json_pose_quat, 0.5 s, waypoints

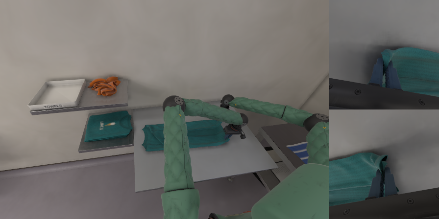R 868 -224 52, -1 14 -99, 2 -99 -14, 5. L 678 -222 54, 7 14 -99, -2 99 13, 7. Base. Camera 33 324 966, 73 -9 -67, -10 -99 2
{"right": {"position": [0.868, -0.224, 0.052], "rotation": [0.070, -0.998, -0.009, 0.002], "gripper": 0.005}, "left": {"position": [0.678, -0.222, 0.054], "rotation": [0.037, -0.010, 0.997, 0.067], "gripper": 0.007}, "base": [0.000, 0.000, 0.000]}

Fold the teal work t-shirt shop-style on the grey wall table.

{"right": {"position": [0.869, -0.218, 0.071], "rotation": [0.070, -0.997, -0.008, 0.003], "gripper": 0.002}, "left": {"position": [0.679, -0.216, 0.072], "rotation": [0.036, -0.009, 0.997, 0.069], "gripper": 0.008}}
